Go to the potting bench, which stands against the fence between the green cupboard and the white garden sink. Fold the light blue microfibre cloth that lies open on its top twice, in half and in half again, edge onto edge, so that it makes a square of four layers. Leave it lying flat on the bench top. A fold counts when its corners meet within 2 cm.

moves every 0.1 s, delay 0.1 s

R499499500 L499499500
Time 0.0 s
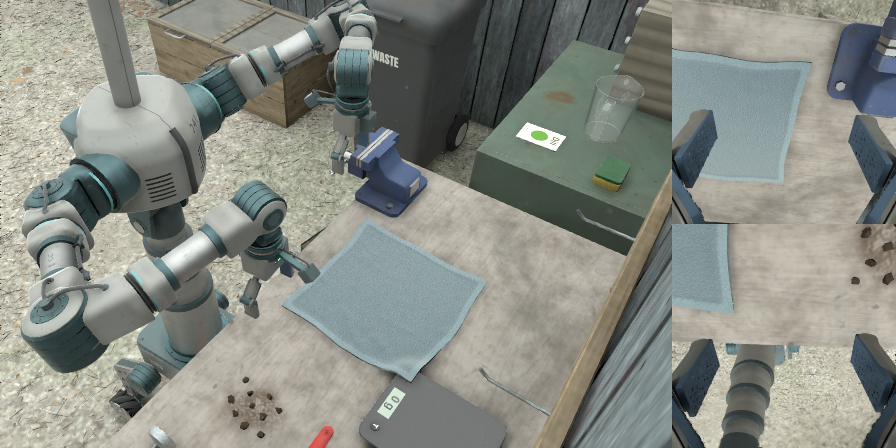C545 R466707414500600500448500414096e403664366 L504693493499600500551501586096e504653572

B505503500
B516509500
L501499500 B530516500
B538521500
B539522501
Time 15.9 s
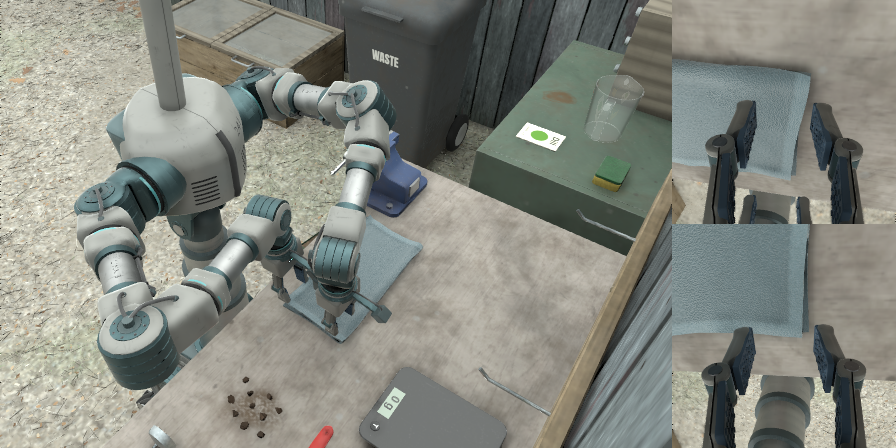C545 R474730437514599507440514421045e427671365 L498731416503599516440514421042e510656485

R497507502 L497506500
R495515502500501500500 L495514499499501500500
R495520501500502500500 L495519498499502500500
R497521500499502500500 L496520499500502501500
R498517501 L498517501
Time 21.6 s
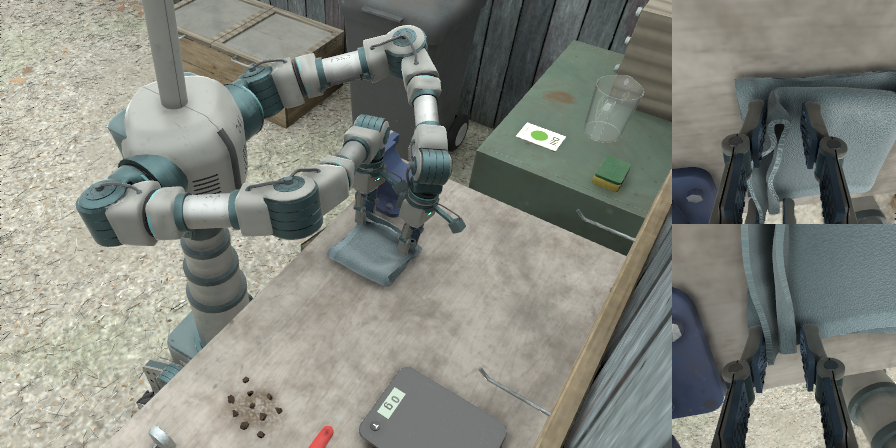C545 R513737495498599486437487424030e476670433 L537737471487599495436487424035e534662551

L501496502
R499498500
hold
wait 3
R498498499 L498498499
R498498498
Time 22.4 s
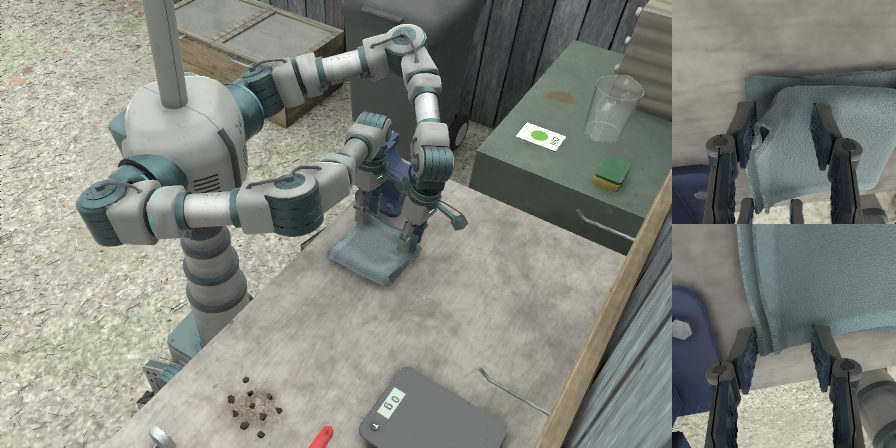C545 R514736496497599486437487424042e476670434 L538736472487599495436487424042e534662552

hold
hold
hold
R498490500501500499508 L498490499501500499508
R497480500503500498521 L499480498502500498521
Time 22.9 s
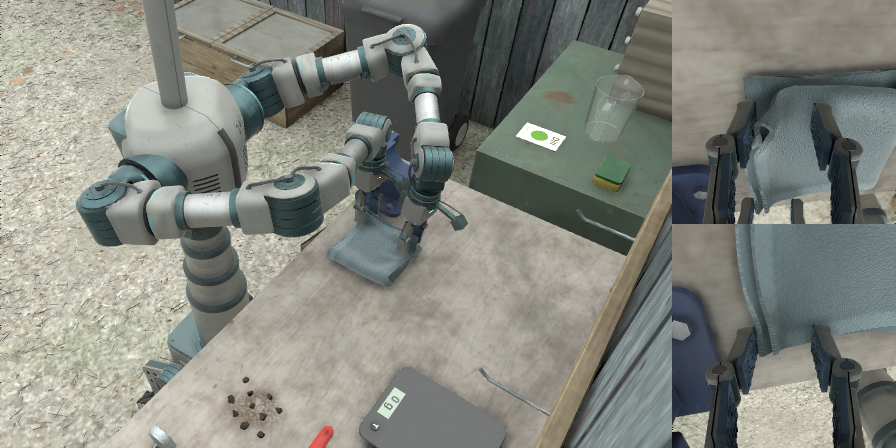C545 R514736495498599486437488424041e476670434 L538736472487599495436488424042e534662552

R493471500504500497500 L500471494503500497500
R488466501504500497521 L501467491504500496520
R484466502504500497500 L502466487504500496500
R482468502504500497500 L504467484504500497500e495483477
R485473502503500498500 L503473486504500498500
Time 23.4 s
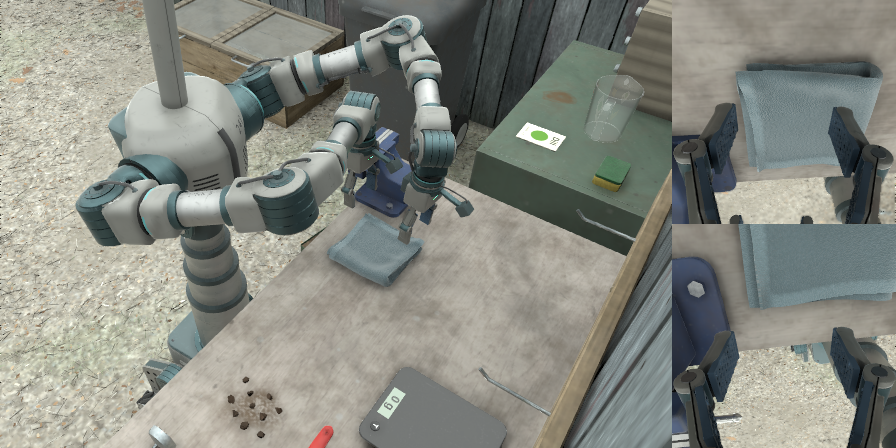C545 R509720496503600493436497423070e474662428 L539720467493600501436496423070e532654546

R489479502502500499500 L502479490503500498500
R494489501 L501488496
R497496501 L500495499500500499500
hold
hold
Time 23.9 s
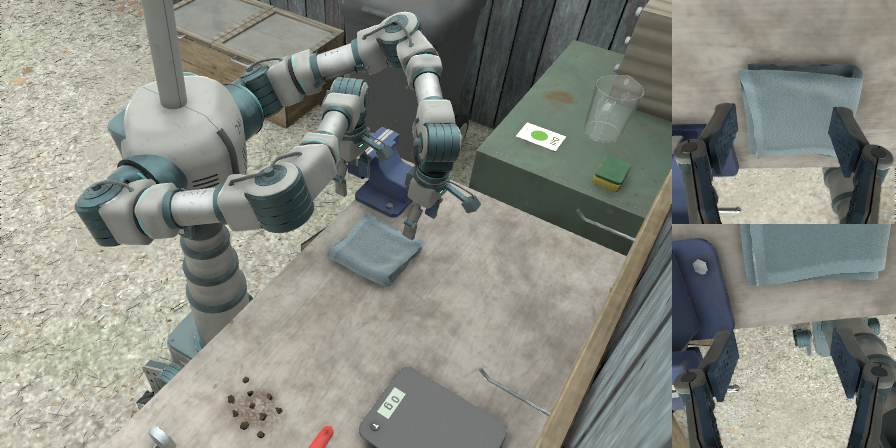C545 R505713497505600496436500423070e472657425 L541713464495600504436500423070e530649540

hold
hold
hold
hold
hold
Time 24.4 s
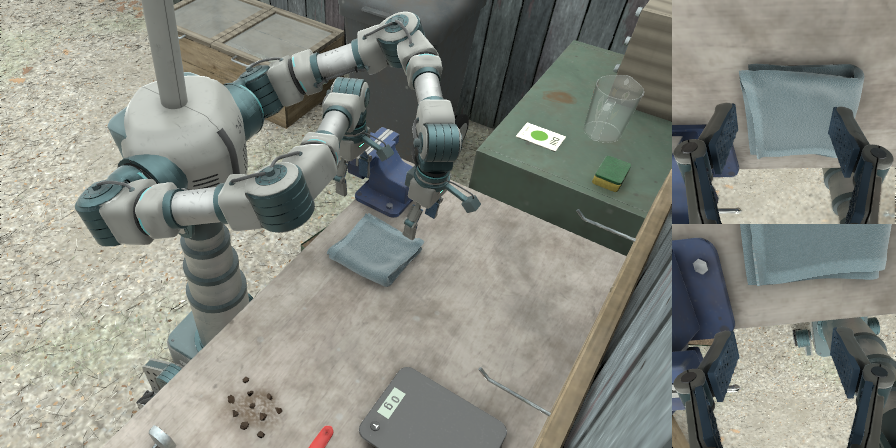C545 R505713497505600496436500423070e472657425 L541713464495600504436500423070e530649540

hold
hold
hold
hold
hold
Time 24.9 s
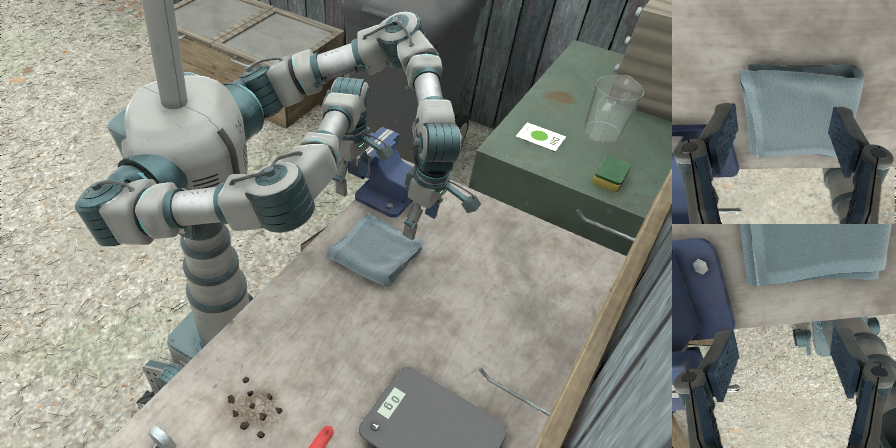C545 R505713497505600496436500423070e472657425 L541713464495600504436500423070e530649540

done
